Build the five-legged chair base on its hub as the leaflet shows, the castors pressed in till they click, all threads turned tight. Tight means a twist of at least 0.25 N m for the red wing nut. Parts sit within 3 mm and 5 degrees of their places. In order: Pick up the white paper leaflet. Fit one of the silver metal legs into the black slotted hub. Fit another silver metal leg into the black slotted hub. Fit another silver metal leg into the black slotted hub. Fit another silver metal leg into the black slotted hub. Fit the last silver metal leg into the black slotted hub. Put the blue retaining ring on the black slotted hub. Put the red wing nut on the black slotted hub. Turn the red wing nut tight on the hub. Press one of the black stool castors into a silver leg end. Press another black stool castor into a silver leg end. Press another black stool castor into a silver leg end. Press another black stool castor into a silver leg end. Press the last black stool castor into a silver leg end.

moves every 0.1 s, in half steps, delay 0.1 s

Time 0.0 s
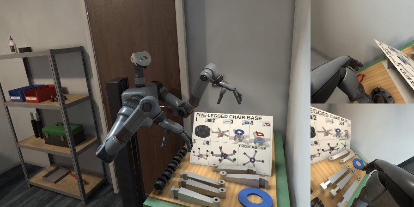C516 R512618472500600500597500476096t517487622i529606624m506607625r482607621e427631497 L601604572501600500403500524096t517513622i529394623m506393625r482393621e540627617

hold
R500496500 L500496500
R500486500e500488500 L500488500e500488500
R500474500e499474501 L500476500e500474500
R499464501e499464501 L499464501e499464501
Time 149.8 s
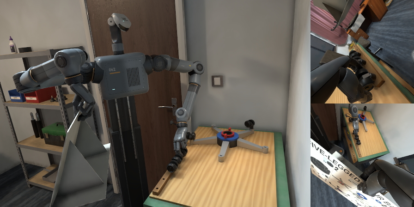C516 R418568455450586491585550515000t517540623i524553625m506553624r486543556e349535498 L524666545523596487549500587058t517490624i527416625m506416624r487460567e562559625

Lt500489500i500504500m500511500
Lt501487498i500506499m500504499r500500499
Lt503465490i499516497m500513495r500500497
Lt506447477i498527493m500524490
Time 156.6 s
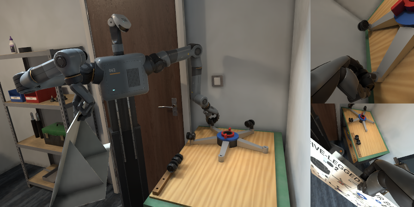C516 R418568455451586491585550515000t517540623i524553625m506553624r486543556e349536498 L591662648489591540401495484045t517483623i526421625m506422624r486457556e562528631

hold
hold
L497502503t502462488i498521496m500519494
R499498503 L496502501501504502500t500486498i499507499m500507499
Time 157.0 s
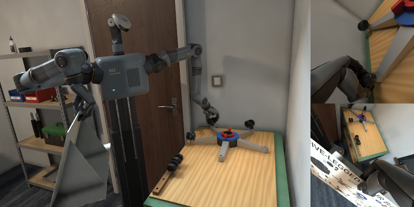C516 R418568455450586491585550515000t517540623i524553625m506553624r486543556e349536498 L591662648489591540401495484046t517484623i526421625m506422624r486457556e562528631

Lt500501500i500499500m500499500
L497500503t500501500i500499500m500499500
L497492503t500502500i500499500m500499500
L498482501t500502500i500499500m500499500
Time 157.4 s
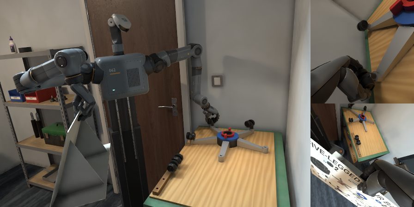C516 R418568456450586491585550515000t517540623i524553625m506553624r486543556e349536498 L591661648489591540401494486051t517486624i527418625m506420625r486457556e562528631

L500464500t500506500i500495500m500495500r500501502
L501450497t500511500i501489500m500489500r500501505
L497448491498504501500t500511500i501488500m500488500r500502507
L490454478498510501500t500507500i501494500m500493500r500502506
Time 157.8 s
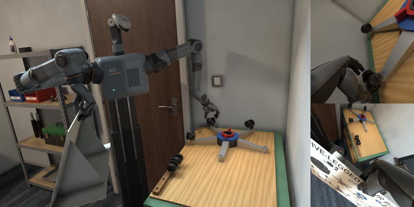C516 R418568456450586491585550515000t517540623i524553625m506553624r486543556e349536498 L590652647490591540401494487070t517496624i528408625m506410625r487459561e562518625

L482466449496522499500t500502500i500501500m500499500r500501505
L472478421494532500500
L466492402492542501500r500500502
L462500390491546499500
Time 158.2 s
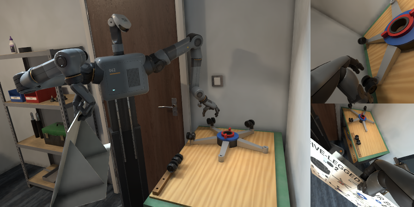C516 R418568456450586491585550515000t517540623i524553625m506553624r486543556e349536498 L585647631499593537401495510073t517498624i528409625m506409625r487460566e561512620

L459504389490546501500r500500501
L459504389491548503500
L459506389491548503500
L457506390489546504500
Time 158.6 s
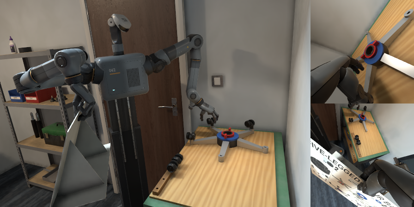C516 R418568456450586491585550515000t517540623i524553625m506553624r486543556e349536498 L576647606510595530411495545073t517498624i528409625m506409625r487460567e562515621

L454504393489548504500
L450502393491548505500
L446504394492548507500
L445504396492548507500
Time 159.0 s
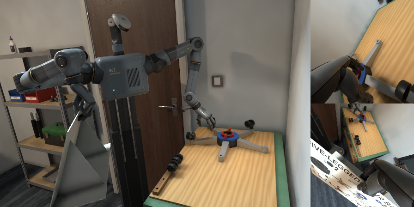C516 R418568456451586491585550515000t517540623i524553625m506553624r486543556e349536498 L566648582515597519433496574073t517498624i528409625m506409625r487460567e563520624

L440504400492548507500
L438504401492546507500
L434504402494546508500
L431502405495546510500
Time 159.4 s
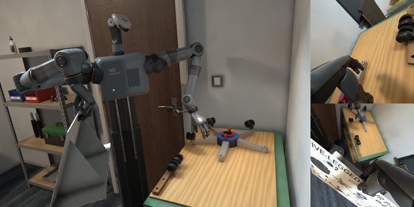C516 R418568456451586491585550515000t517540623i524553625m506553624r486543556e349536498 L552649560515598509463497593073t517498624i528409625m506409625r487460567e564532628

L428502409495546510500
L424502410495548510500
L422502411497548510500e508568470
L420502411497546510500e512562449
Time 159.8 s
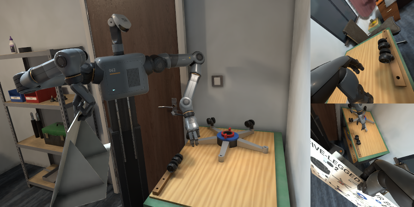C516 R418568456451586491585550515000t517540623i524553625m506553624r486543556e349536498 L536650540510599502498498600073t517498624i528409625m506409625r487460567e565547625

L420502411499546509500e512560437
L421502413499546509500e512552424
L425502418499542509500
L431502424500538506500
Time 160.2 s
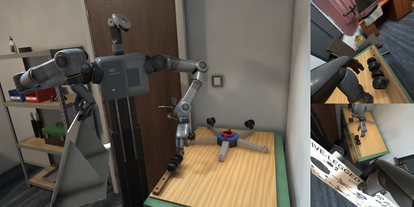C516 R418568455450586491585550515000t517540623i524553625m506553624r486543556e349536498 L518651521504600499532499595073t517498624i528409625m506409625r487460567e567558609

L445504439500532506500
L458506453500524506500
L473508471501516504500
L484510484501510502500
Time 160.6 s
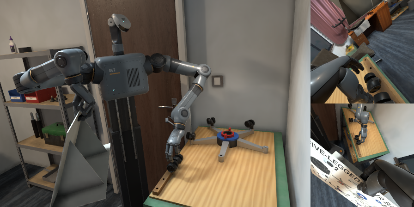C516 R418568455450586491585550515000t517540623i524553625m506553624r486543556e349536498 L508652510500600500549500587073t517498624i528409625m506409625r487460567e568562594

L495508493
hold
hold
L501498502
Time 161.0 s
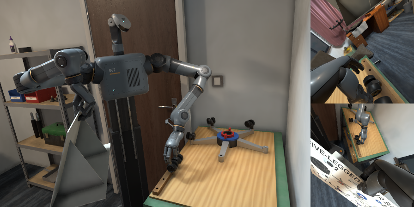C516 R418568456450586491585550515000t517540623i524553625m506553624r486543556e349536498 L507653509500600500551500586073t517498624i528409625m506409625r487460567e567562593

hold
hold
hold
L496512501t500495500i500503500m500505500
L494526500499502498500
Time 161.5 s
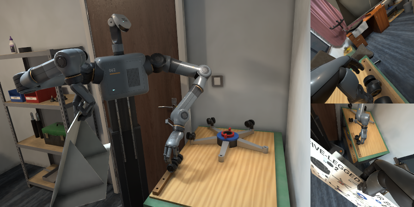C516 R418568456451586491585550515000t517540623i524553625m506553624r486543556e349536498 L507654509500600500551500586071t517497624i528410625m506410625r487460567e567563593

L496540499i500503500
L498550501t500499500i500499500m500501500
L501544502t500489500i500505500m500505499r500500499
L501530502t501477498i499511500m500512498r500500497
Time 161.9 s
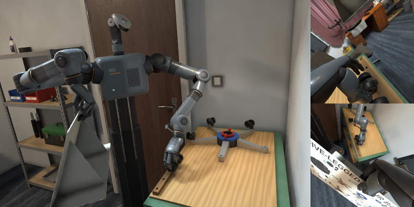C516 R418568455451586491585550515000t517540623i524553625m506553624r486543556e349536498 L507664509500600500552500586062t517491624i527412625m506415625r487460566e564570592

Rt509539477 L501514502t502468495i499516499m500515497
Lt500509500i500497500m500495501r500500501
Lt500513500m500494501
Lt500514500i501494500m500493501
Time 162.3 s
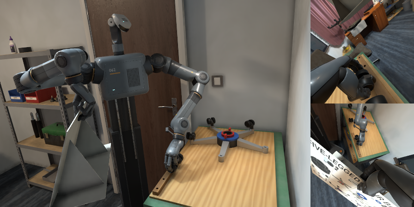C516 R418568456451586491585550515000t517540623i524553625m506553624r486543556e349536498 L507665509501600500552500586057t517489624i527416625m506415625r487460566e564571592

Lt500506500i500498500m500498500
Lt499500500
L500498500t500498500
Lt500498500m500501500
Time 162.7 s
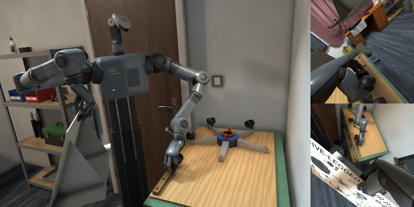C516 R418568456450586491585550515000t517540623i524553625m506553624r486543556e349536498 L507665509501600500552500586064t517494624i527413625m506413625r487460566e564571592

L499498498
hold
L500500500
hold
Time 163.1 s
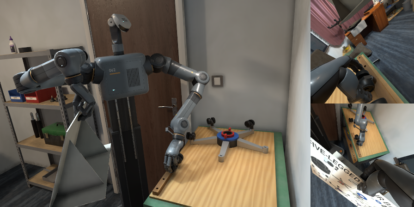C516 R418568455451586491585550515000t517540623i524553625m506553624r486543556e349536498 L507665509501600500552500586063t517493624i527414625m506414625r487460566e564571592

Lt500495500i500504500m500506500
Lt500489500i499509500m500511500
Lt500489500i499510500m500512500
Lt500490500i499511500m500506500
Lt501491499i500503499m500505498
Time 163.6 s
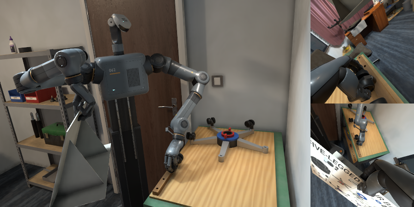C516 R418568456451586491585550515000t517540623i524553625m506553624r486543556e349536498 L507665509501600500552500586049t517487624i526421625m506422625r487460566e564571592

Lt503468492i499513497m500515495r500500498
Lt505449480i498523494m500524490r500500497
Lt506446476i498526493m500527489
L503486501t507444473i498530491m500531487r500500497
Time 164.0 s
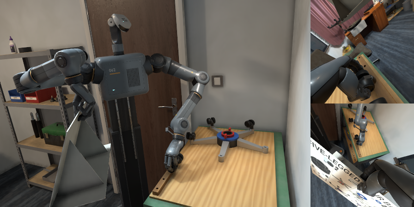C516 R418568456450586491585550515000t517540623i524553625m506553624r486543556e349536498 L507665509501600500552500586045t516484624i526422625m506422625r487460564e564571592

L506464504t508445474m500532487r500500497
L518440509500494500500
L536422513500486500500t507449478i498528493m500530489r500500497
L562422521500476500500t506454482i498524494m500526491
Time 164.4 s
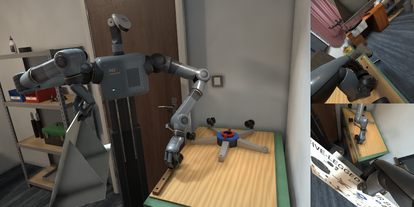C516 R418568455451586491585550515000t517540623i524553625m506553624r486543556e349536498 L509656510501600500549500587045t516484624i526422625m506422625r487460561e567563596

L588442529500466500500t505460487i498521496m500522493r500499497e515432561
L607466535500460500500t504467491i499517497m500519495
L616486534500456500500t504474494i499513498m500516496r500499498
L620498534500454500500t503476495i499512498m500515497r500499499
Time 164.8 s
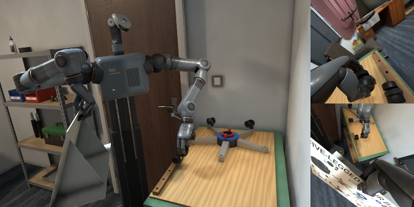C516 R418568456451586491585550515000t517540623i524553625m506553624r486543556e349536498 L529645516501600500524500597046t516484624i526422625m506422625r487459558e569550610

L620502534500454500500t503472493i499514497m500517495r500499499
L620502534502454499500t504458486i498522495m500523492r500499500
L618500535502454499500t507445475i498528492m500530488
L620500534500454500500t507444474i498529492m500530488
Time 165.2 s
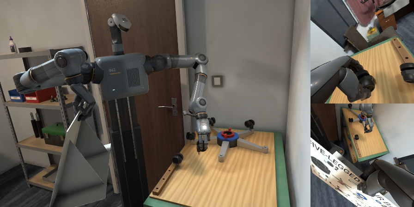C516 R418568456451586491585550515000t517540623i524553625m506553624r486543556e349536498 L556645524500600500489500599046t517485624i526423625m506423625r487458557e567544619

L618500535499454498500t508443473i497531491m500532487e495478517
L618500535499454498500
L620500534500454500500t507447476i498529492m500530488r500499499
L618500535500454500500t507451481i498525494m500527491
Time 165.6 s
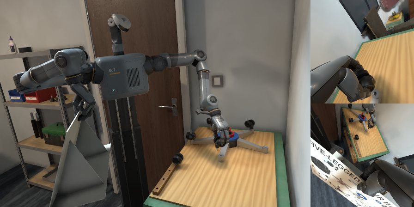C516 R418568456451586491585550515000t517540623i524553625m506553624r486543556e349536498 L582645531500600500456500590045t516484624i526423625m506423625r486458557e566540622

L617498533501452497500t506458485i498522495m500524492
L618498535501452497500t505465490i499518497m500520494
L620498534500454500500t503472494i499514498m500517496
L620500534500454500500t503475495i499513498m500515496
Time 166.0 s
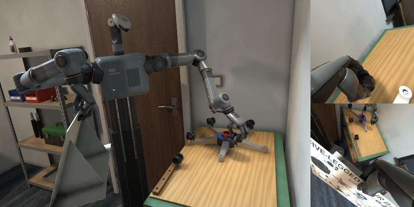C516 R418568456451586491585550515000t517540623i524553625m506553624r486543556e349536498 L608645539500600500427500568046t517485624i526422625m506423625r486457556e567541621

L619500533501454497500t503471493i499515497m500517495
L613504533501456497500t504461488i499519496m500521493e507528472
L606508531501458497500t506449480i498526494m500527490
L589514524501466497500t507443474i498529492m500530488
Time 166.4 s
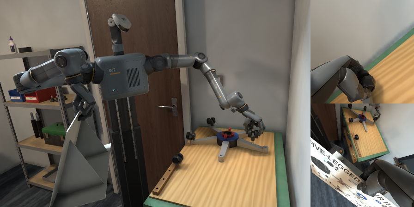C516 R418568456451586491585550515000t517540623i524553625m506553624r486543556e349536498 L633646546500600500408500540046t517485624i526423625m506423625r486457556e568547616

L566524519500474500500t507442472i498530491m500531487
L543528513500482500500t507443473
L521528505t507447477i498527493m500529489
L506520500501498497500t507452482i498524494m500526491
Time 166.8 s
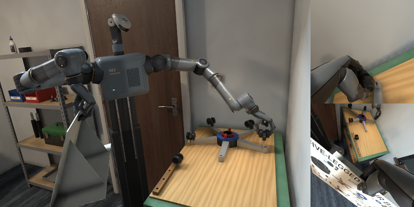C516 R418568455450586491585550515000t517540623i524553625m506553624r486543556e349536498 L647651550499600500403499523045t516484624i526423625m506423625r486457556e568556610

Lt506458486i498521495m500523492
Rt507539477 L498500501t505465490i499517497m500519494
Lt504473494i499513498m500516496r500500499
Lt502480497i499509499m500512497
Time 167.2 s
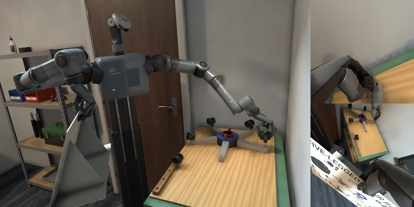C516 R418568455450586491585550515000t517540623i524553625m506553624r486543556e349536498 L647653549500600500403500523046t517485624i526423625m506423625r486457556e568557610

Lt502477496i499511499m500513497r500501500
Lt503465491i499516497m500518494r500501501
Lt505451482i498524494m500525491
Lt507443473i498529491m500530487
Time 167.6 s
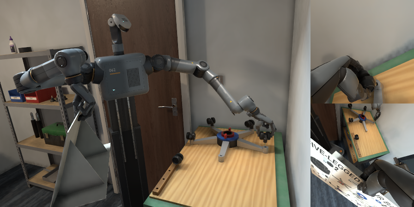C516 R418568455450586491585550515000t517540623i524553625m506553624r486543556e349536498 L647653550500600500403500523046t517486624i526423625m506424625r486458556e568557610

Lt507442472i498530491m500531487
Lt508442472
Lt508445475i498529492m500530488
Lt507450480i498525493m500527490r500499500
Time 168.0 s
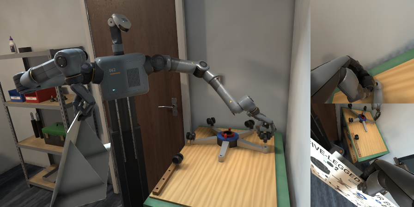C516 R418568456450586491585550515000t517540623i524553625m506553624r486543556e349536498 L647653550500600500403500523045t516485624i526423625m506423625r486458556e568557610

L501500502t506456485i498521495m500524492
Lt505463489i499518496m500520493r500499499
Lt504470493i499514497m500517495r500499498
Lt502478496i499510499m500513497
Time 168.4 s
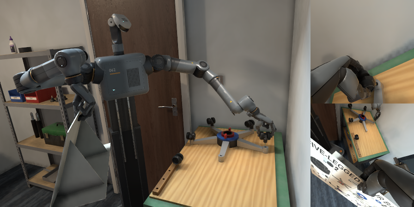C516 R418568456450586491585550515000t517540623i524553625m506553624r486543556e349536498 L647653550500600500403500523046t517485624i526423625m506423625r486456555e568557610

Lt502480497i499509499m500512497
L498500501t503469493i499513498m500516495r500500501
L497504499499500498500t504456485i498521495m500522492r500501502
L499510498499500496500t507443475i498529492m500530488
L499514498t507442473i498530491m500531487
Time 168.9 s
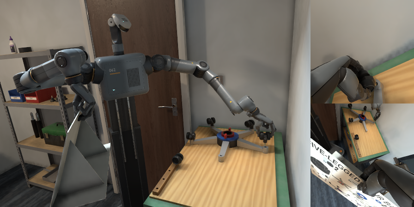C516 R418568456450586491585550515000t517540623i524553625m506553624r486543556e349536498 L647654549501600500403501523046t517485624i526423625m506424625r486457556e567559610

L500514500t508442472
L500514500t507444474i498529491m500530487
L500514500t507449479i498526493m500528489
L498520501t506455484i498522494m500525491
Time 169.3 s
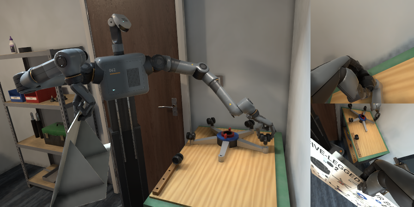C516 R418568456451586491585550515000t517540623i524553625m506553624r486543556e349536498 L647656549502600500403502523045t516484624i526423625m506423625r486457557e567561609

R500498500 L499522504t505462488i499518496m500521493r500499499
L502524506t504469492i499514497m500517495
L501528502t503476495i499510498m500514496
L498526501t503478496m500513497
